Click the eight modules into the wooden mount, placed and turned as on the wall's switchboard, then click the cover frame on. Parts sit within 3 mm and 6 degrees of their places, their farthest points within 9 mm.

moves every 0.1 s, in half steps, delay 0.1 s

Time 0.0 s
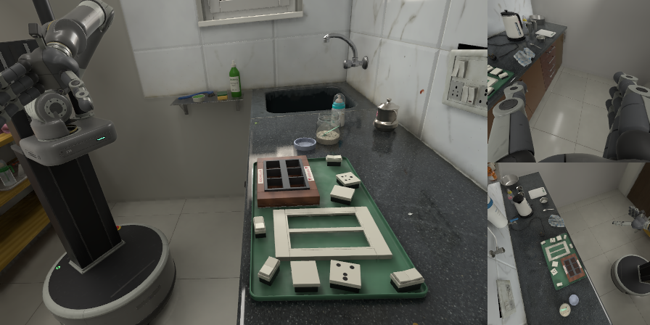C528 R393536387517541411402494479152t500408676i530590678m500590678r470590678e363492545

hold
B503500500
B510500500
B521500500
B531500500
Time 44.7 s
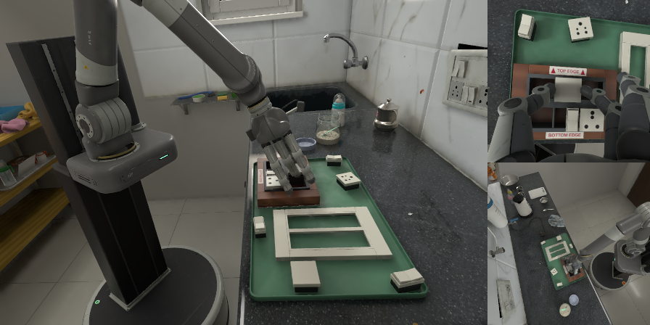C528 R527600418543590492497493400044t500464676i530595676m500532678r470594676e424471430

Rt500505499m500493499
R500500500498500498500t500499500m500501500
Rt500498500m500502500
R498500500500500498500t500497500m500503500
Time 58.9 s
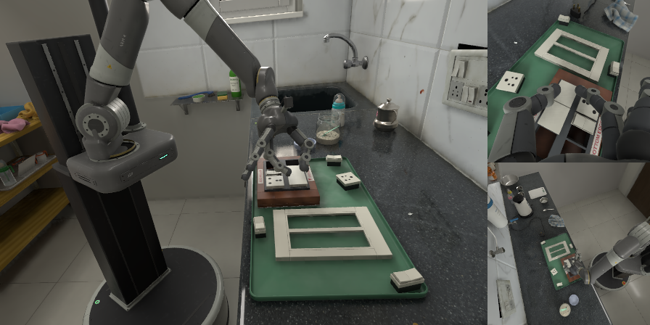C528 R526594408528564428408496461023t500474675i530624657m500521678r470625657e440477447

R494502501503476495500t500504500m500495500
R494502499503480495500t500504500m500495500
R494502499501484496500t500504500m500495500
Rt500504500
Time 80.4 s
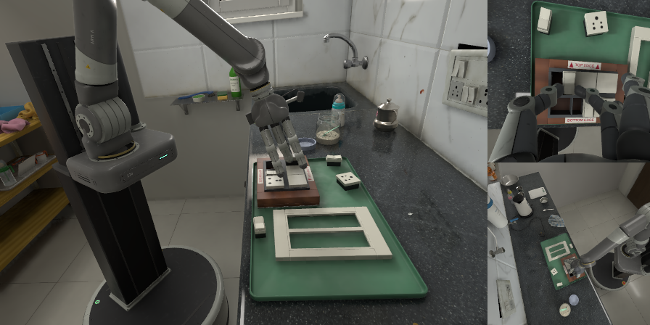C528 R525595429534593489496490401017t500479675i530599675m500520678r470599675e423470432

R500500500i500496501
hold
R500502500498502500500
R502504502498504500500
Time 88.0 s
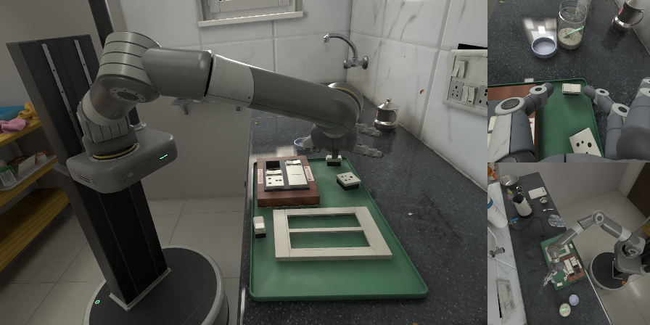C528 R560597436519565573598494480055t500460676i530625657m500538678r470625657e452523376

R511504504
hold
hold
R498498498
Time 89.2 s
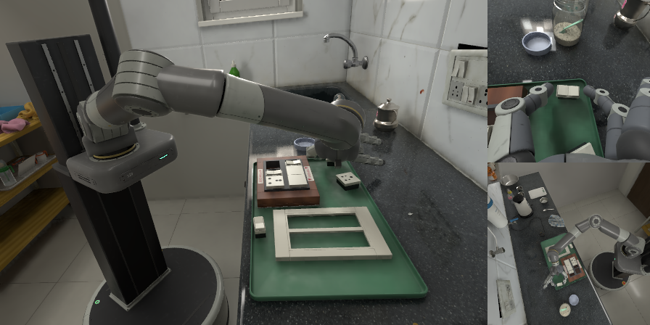C528 R562606439520564574598493480055t500460676i530625657m500538678r470625657e455529376

R500508500t500505500m500495500
R500504500t500505500m500495500
Rt500505500m500495500
Rt500505500m500495500
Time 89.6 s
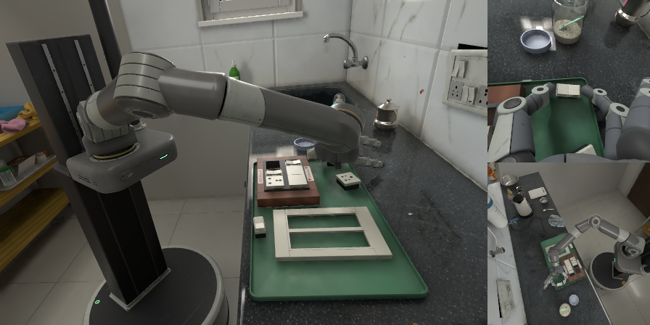C528 R562607439520564574598493480045t500464676i530625657m500533678r470625657e455529376

Rt500505500m500495500
Rt500504499m500495499
Rt500510497i500497503m500485495r500497503
R500498500t500516495i500493506m500475492r500493506
R500488500t500517495i500492507m500473491r500491508
R500472500t500518495i500492506m500473491r500492506
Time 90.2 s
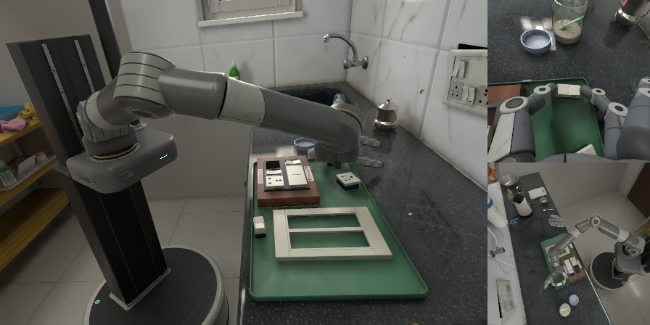C528 R562606439520564574598493480040t500467676i530620661m500531678r470620661e455529376

R500444500i500492506r500492506
R500426500i500492506r500493505
R498448500i500492505
hold
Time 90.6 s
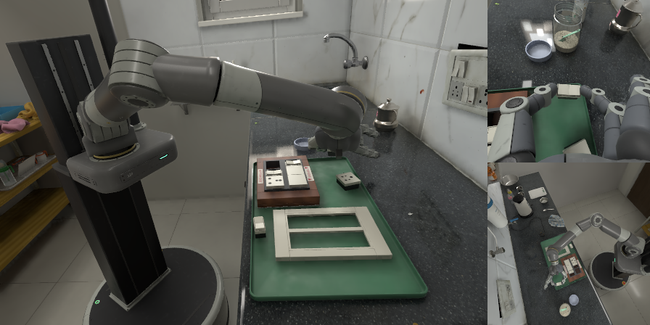C528 R562594439520564574598493480040t500467676i530611668m500531678r470607671e453522378

hold
Ri500494503r500502499
R496498501i500493504
R474496497500496500500
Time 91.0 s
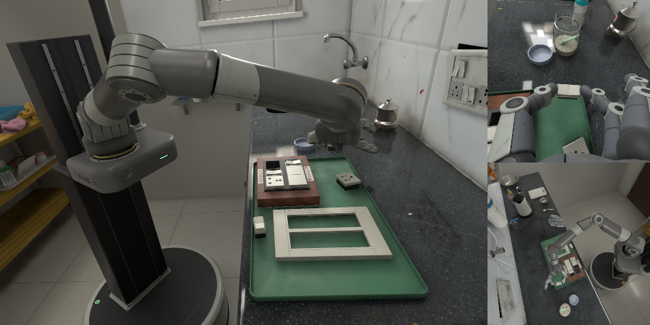C528 R561593439520564574598493480040t500467676i530603672m500531678r470607671e453522378

R449492490500492500500i500495502
R427492485500490500500e451484472
R415496485502488500500
R409504484502486500500i500497501
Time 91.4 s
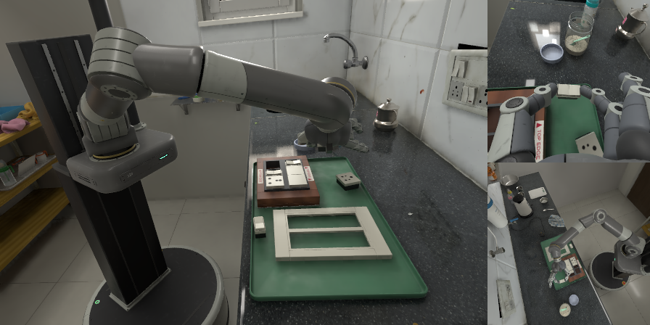C528 R549592437516564575599493485040t500467676i530597675m500531678r470608670e443518372

R411510484500486500500
R427512487500488500500
R447510491500492502500
R472508496500494502500
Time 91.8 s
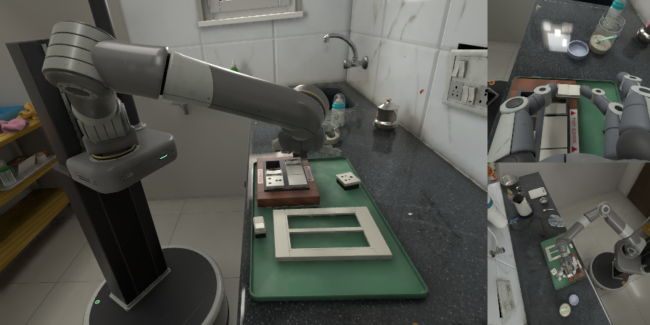C528 R531594433510564576599492494040t500467676i530595676m500531678r470608670e432515367

hold
R500500500
hold
hold
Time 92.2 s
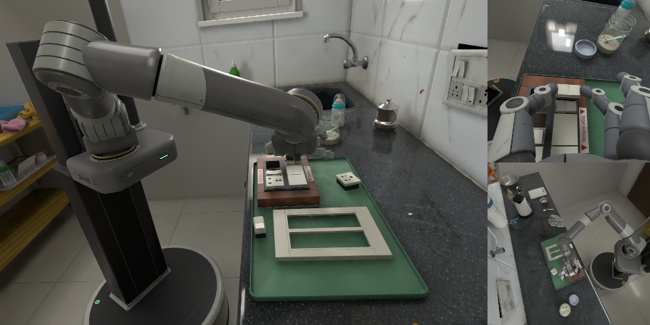C528 R529595433508564576600493496040t500467676i530595676m500531678r470608670e432515367

R500502500
R498506500
R498510500
R498514500
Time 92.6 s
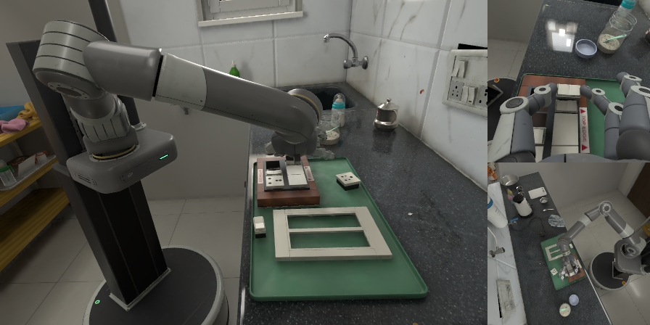C528 R529596433508564576600493496040t500467676i530595676m500531678r470608670e432516367

R500516500
R500514500
R500508500
hold
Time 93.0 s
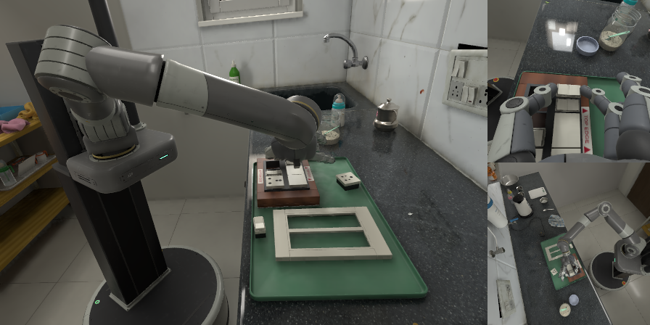C528 R529599433508564576600493496040t500467676i530595676m500531678r470608670e433517366

hold
R500502500502500500500t500509498m500486497
R500502500504500501500t500499500m500499500
Rt500498500m500501500
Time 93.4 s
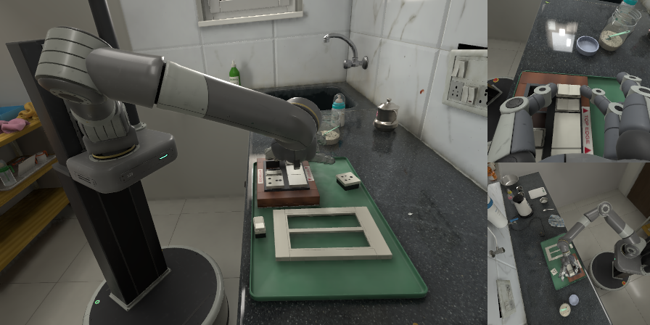C528 R529599433508563577600493496041t500467676i530595676m500532678r470608670e433518366

Rt500497500m500502500
R500500500t500497500m500503500
R500496500t500494500i500509496m500506500r500505497
R500476500498500500500i500519490m500505500r500509494
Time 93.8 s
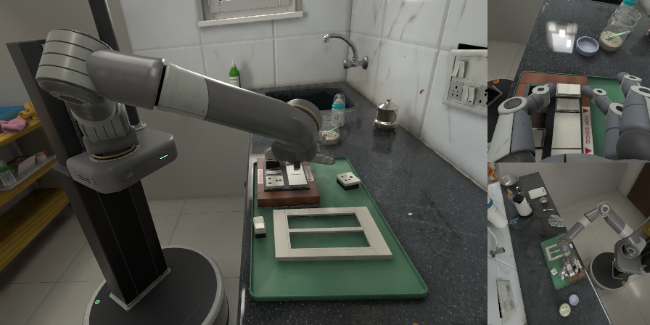C528 R529599433508563577600493496049t500463676i530596675m500535678r470609670e433518366

R500456500t500505500i500528481m500495500r500516487
R500462500498500502500t500505500m500495500r500513489
R500482498t500505500m500495500
R503496496500500502500t500505500i500505496m500495500
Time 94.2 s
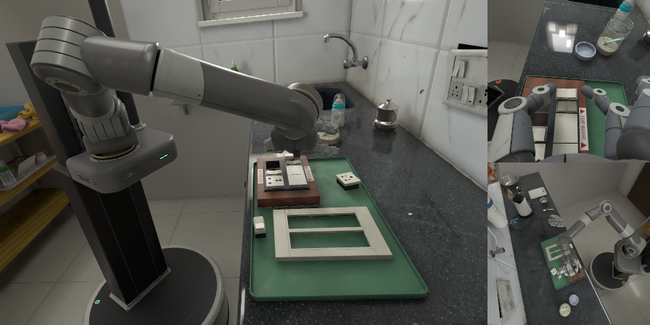C528 R529592433508564576600494496044t500466676i530623658m500532678r470624658e431513368

R503498496502500502500t500505500m500495500
R502500498501500504500t500505500m500495500
R502502498t500505500m500495500
R501502496500500502500t500505500m500495500
